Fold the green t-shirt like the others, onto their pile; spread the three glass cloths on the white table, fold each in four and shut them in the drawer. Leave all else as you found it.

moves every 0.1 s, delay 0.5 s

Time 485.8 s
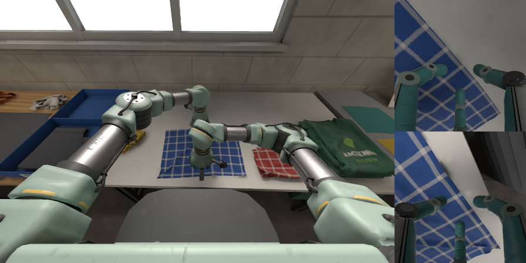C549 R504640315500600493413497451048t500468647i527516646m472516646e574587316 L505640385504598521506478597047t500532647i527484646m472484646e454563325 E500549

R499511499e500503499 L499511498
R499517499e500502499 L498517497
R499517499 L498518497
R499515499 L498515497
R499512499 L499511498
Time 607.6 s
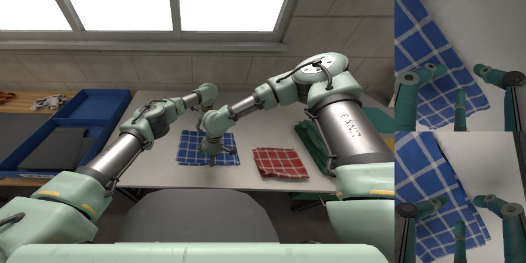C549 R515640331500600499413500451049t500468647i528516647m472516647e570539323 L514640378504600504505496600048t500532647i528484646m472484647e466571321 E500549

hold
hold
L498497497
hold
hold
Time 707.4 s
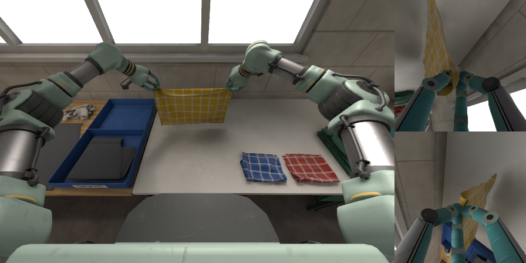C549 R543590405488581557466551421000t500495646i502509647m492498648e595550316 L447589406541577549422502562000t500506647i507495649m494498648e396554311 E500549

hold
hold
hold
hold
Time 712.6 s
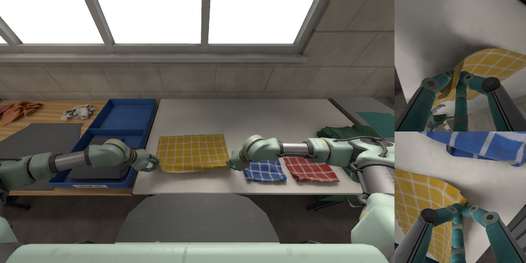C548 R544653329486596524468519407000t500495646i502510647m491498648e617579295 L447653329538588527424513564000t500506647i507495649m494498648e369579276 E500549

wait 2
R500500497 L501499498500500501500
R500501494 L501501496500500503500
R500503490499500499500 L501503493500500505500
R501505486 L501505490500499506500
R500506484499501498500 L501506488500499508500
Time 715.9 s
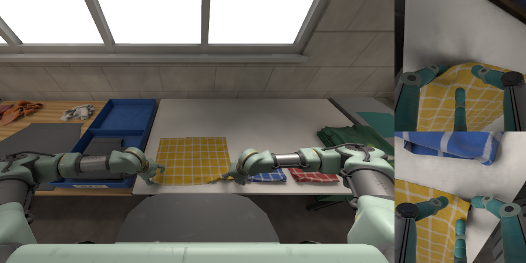C548 R544664319493598519469516406045t500469646i527514646m474516646e615586295 L446663321509597522421494561043t500530646i526485646m474485646e378585286 E500549

L499499496
R502499497 L499499496
L498499495
R502498496 L495498492
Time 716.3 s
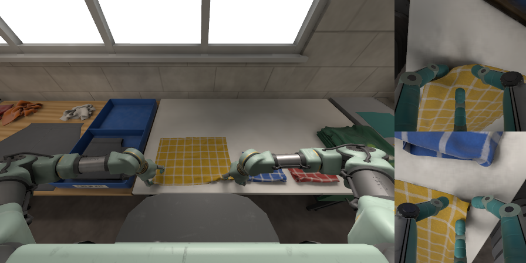C548 R545664318493598519469516406042t500471646i525515646m475515646e615585294 L446663320510597522421494561042t500529647i525486647m475485647e377585285 E500549

R503497494 L493498488
R504495492 L491497484
R505492491 L490496482
R504486492 L491489484
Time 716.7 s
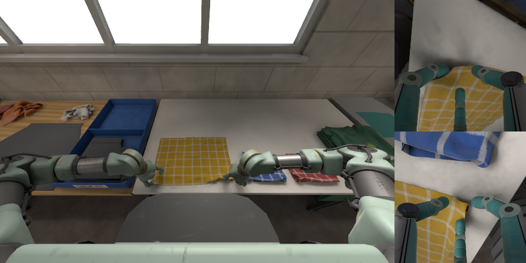C548 R545664317493598519469516406042t500471646i525514646m475515646e616585294 L445663319510597522421494561042t500529646i525486647m475485647e376585284 E500549

R503479495 L494481487
R501470499 L499470494
R499463502 L503461500
R497460506 L507457506
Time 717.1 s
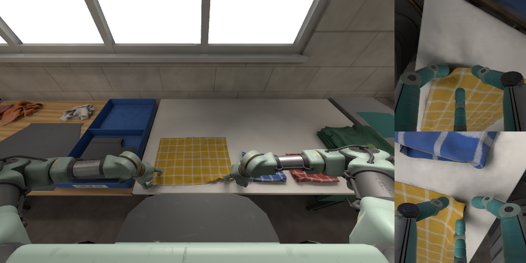C548 R546664316493598519469516406042t500471646i525514646m475515646e617585293 L443663316510597522421494561042t500529646i525486647m475485647e374584282 E500549

R495462508 L509458509
R496472506 L507470508
hold
L502493501
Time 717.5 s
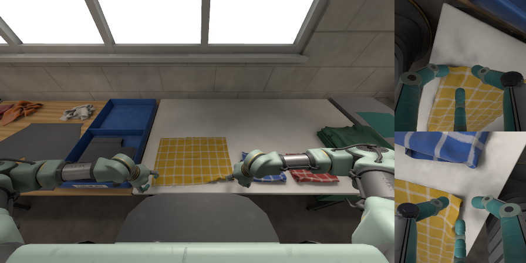C548 R547658315493598519469516406042t500471646i525514646m475515646e618582293 L441658312510597522421494561042t500529646i525486647m475485647e371581279 E500549

hold
hold
hold
R495499500499502500500t500497500i503502500m497501500 L503497507500503501500t500503500i503498500m498499500
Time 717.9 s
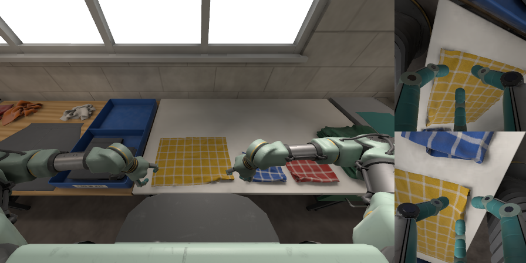C548 R546646317493598520469516406042t500471646i525514646m475515646e618574296 L443645315510597522421494561042t500529646i525486647m475485647e371575283 E500549

R488499500498505500500 L507496515500505502500
R479498500496508501500 L514494528500509503500t500503500
R472498499495510501500 L519494537500512504500
R468498500494512501500 L523494543501514505500
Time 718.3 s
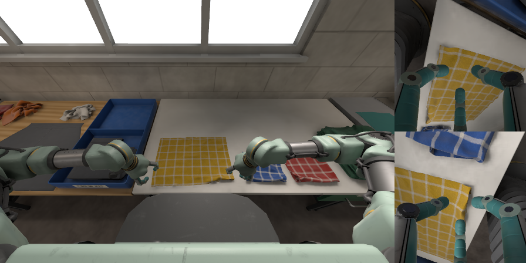C548 R546645317493598519469516406042t500471646i525514646m475515646e618574296 L444644315510597522421494561042t500529646i525486647m475485647e372575283 E500549

R466498499494513501500 L525494545501516506500
R466498499494513501500 L527494545501516506500
R466499498494513501500 L528495544501516506500
R467499498493513501500 L529496543501516506500
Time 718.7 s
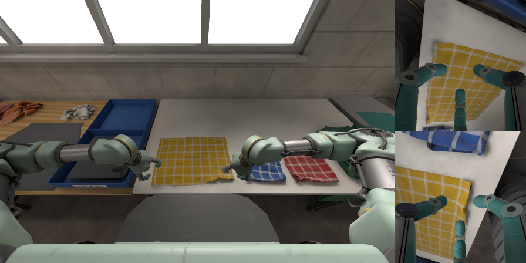C548 R542645318493598517463514408048t500468646i528516646m472516646e615574300 L446643321509597521425492566047t500532647i528484647m473484647e374574287 E500549

R467499499493513501500 L530497542501516506500
R467498499494514501500 L531498542501516505500
R468499498495513501500 L532499541501516505500
R469501497495513500500 L534501540501516505500
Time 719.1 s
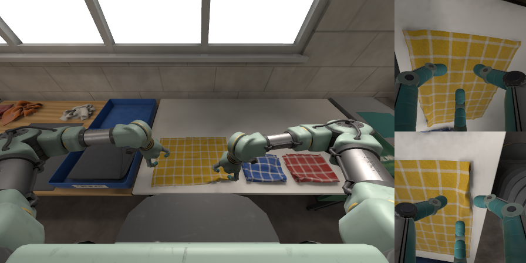C549 R529645317494599511449506414048t500468646i528516646m472516646e602574309 L455642337506598520440487579048t500532647i528484647m473484647e387573301 E500549

R469503496495512499500 L535502539501516505500
R470505495496512498500 L535505538501515505500
R471507493496512498500 L536508537502515504500
R472509492496512498500 L536511535502514504500
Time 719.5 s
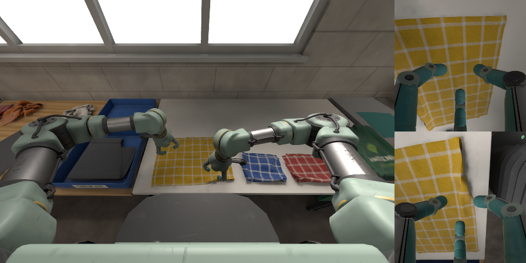C549 R520645317495600505438500422048t500468646i528516646m472516646e593573314 L463642349504598520454484588048t500532647i528484647m473484647e396573308 E500549

R473511490496512498500 L537513533501514504500
R474512489496512498500e469513503 L538515532501514504500
R475512489496511498500 L537516530501514504500
R479511491497509498500 L532515525501512503500
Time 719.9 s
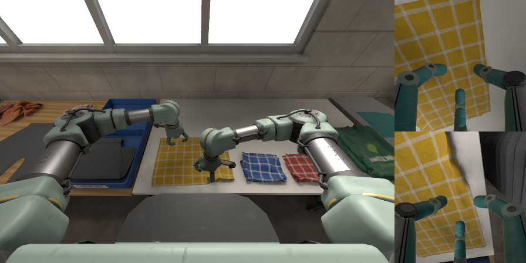C549 R510646316496600500428497431048t500468646i528516646m472516646e582574319 L474643363502598520471482594048t500532647i528484647m473484647e411574316 E500549

R484509493498507498500 L526511519501509503500
R490505495499505499500 L516506511501506502500
hold
L502500500
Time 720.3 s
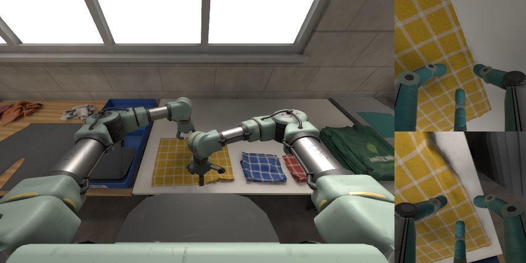C549 R500651312499600495418496443048t500468646i528516646m472516646e569577321 L488649375500598520490480598048t500532647i528484647m473484647e433578321 E500549

hold
hold
hold
hold
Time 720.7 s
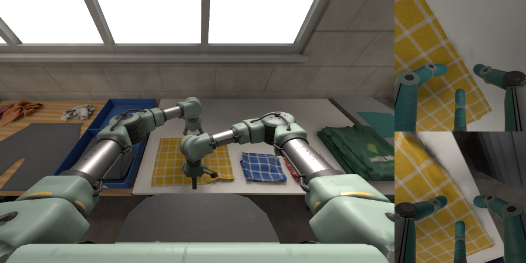C549 R496653311500600493414497448048t500468646i528516646m472516646e564579321 L494652380499598520498480598048t500532647i528484647m473484647e443580321 E500549

hold
hold
L499498499
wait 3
R501503499 L500502498
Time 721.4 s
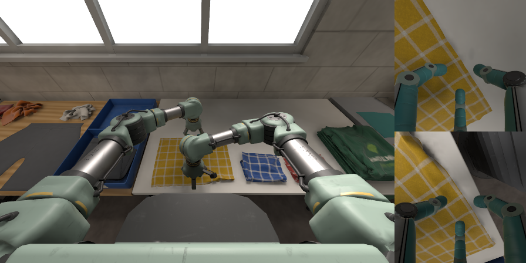C549 R496653311500600493414496449048t500468646i528516646m472516646e564579321 L494652381499598521499479598048t500532647i528484647m473484647e444580321 E500549

R501507499 L500506498
R502513499 L501513498
R502517499 L501517498
R503520499 L501520499
R503521499 L501521498
R503519499 L501518498
R502515499 L501514498
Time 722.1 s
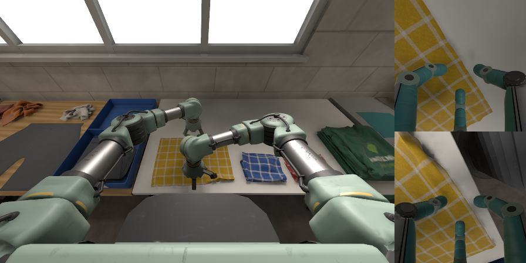C549 R496655311500600493414496449048t500468646i528516646m472516646e564580321 L494654381499598520499480598048t500532647i528484647m473484647e444580321 E500549

R501512499 L501511498
R500509499 L500509498
R500507499 L499506499
R500505499 L499504499
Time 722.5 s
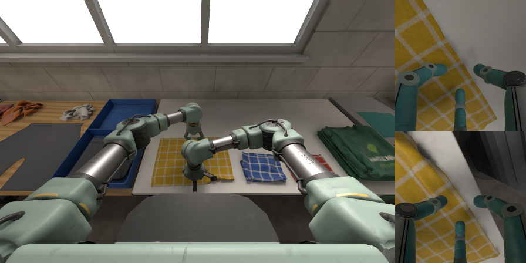C549 R497661311500600493414496449048t500468646i528516646m472516646e565584319 L495661381499598520499480598048t500532647i528484647m473484647e447584320 E500549

hold
L500500498
R500500499
L500499498
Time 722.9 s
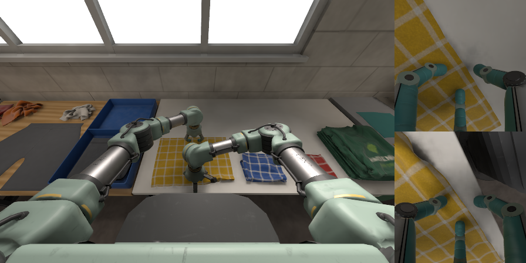C549 R497666311500600493414496449048t500468646i528516646m472516646e565588318 L495665381499598520499480598048t500532647i528484647m473484647e449587319 E500549

Rt500499501m500501501
hold
Rt500504500i497498500m504498500 Lt500495500i496502500m504503500
R500500500t500505500 L500499497
Rt500505500i497498500m504497500 Lt500495500i496502500m504503500
R500500500t500504500i497498500m504498500 L499499496t500495500i496502500m505502500
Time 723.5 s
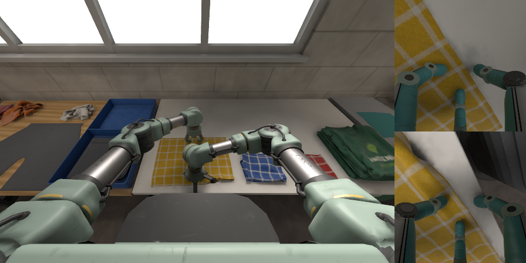C549 R497667311500600494414497449048t500469646i528516646m473516646e565589317 L495666381499598521499479598048t500532647i528484647m473484647e450587318 E500549

R500500501t500504500i497498500m504498500 Lt500495500i496502500m505502500
Rt500504500i497498500m504498500 L499499496t500495500i496503500m505502500
R500500501t500504500i497498500m504498500 L499499496t500495500i496503500m505502500
R500500501t500504500i497498500m503497500 Lt500495500i496503500m505503500
R500500501t500504500i496498500m503497500 L500499496t500495500i495502500m505503500
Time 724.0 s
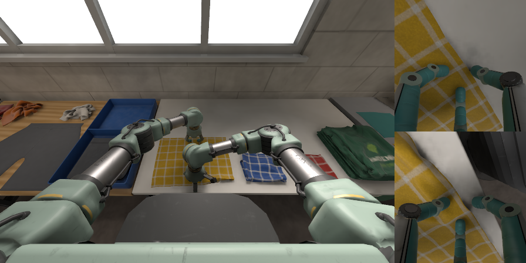C549 R497667311500600494414497449039t500474646i525514646m476514646e565589317 L495666381499598521499479598038t500527647i524486647m477487647e450588318 E500549

R500500501t500504500m503497500 Lt500495500i495502500m505503500
R500500501t500503501i496498501m503498501 L500499496t500495500i495502500m505503500
R500500501t500503501m503498501 Lt500495500i495503500m505502500
R500500501t500504500i496498500m503498500 L499499496t500495500i496503500m505503500
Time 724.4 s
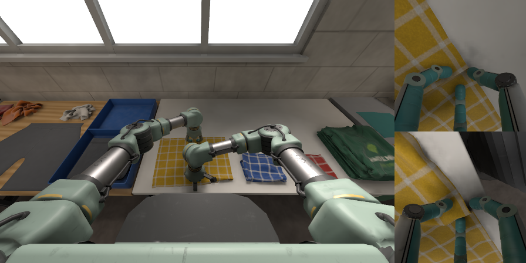C549 R497667312500600494414496449030t500479646i521512646m481512646e565589317 L495666380499598521499479598026t500520647i520489647m482490647e449588318 E500549

Rt500504500i495497499m504497500 Lt500495500i495503500m505503500
R500501501t500505500i495497500m504497500 L499499496t500495500i495503500m505503500
Ri495497500m504496500 Lt500495500i495503500m505503500
R501501501t500500499i496497500m500498500 L500499496t500495500i494503499m506503499
